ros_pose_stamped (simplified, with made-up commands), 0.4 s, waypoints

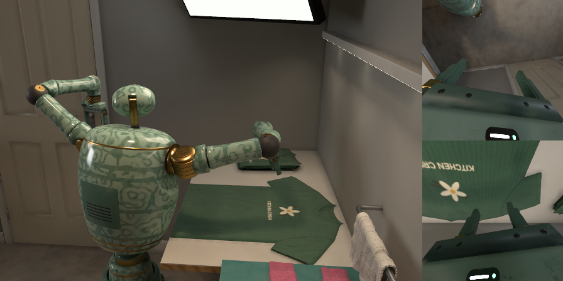R 552 -440 966, 20 -28 -94, 77 64 -3, 59. L 331 440 1122, 0 0 -100, 0 100 0, 110. Base. Camera -1091 -990 1708, 83 45 -33, 47 -88 -1
right_pose: {position: {x: 0.5521, y: -0.4401, z: 0.9658}, orientation: {x: 0.416, y: 0.893, z: -0.084, w: 0.150}}
right_gripper: {position: 0.0591}
left_pose: {position: {x: 0.3309, y: 0.4397, z: 1.1219}, orientation: {x: 0.000, y: -1.000, z: 0.000, w: 0.000}}
left_gripper: {position: 0.1100}
base: {forward: 0.0000, left: 0.0000, turn_left: 0.000}

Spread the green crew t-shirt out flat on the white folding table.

right_pose: {position: {x: 0.5874, y: -0.5259, z: 0.9211}, orientation: {x: 0.474, y: 0.852, z: -0.116, w: 0.188}}
right_gripper: {position: 0.0541}
left_pose: {position: {x: 0.3309, y: 0.4400, z: 1.1218}, orientation: {x: 0.001, y: -1.000, z: 0.000, w: 0.000}}
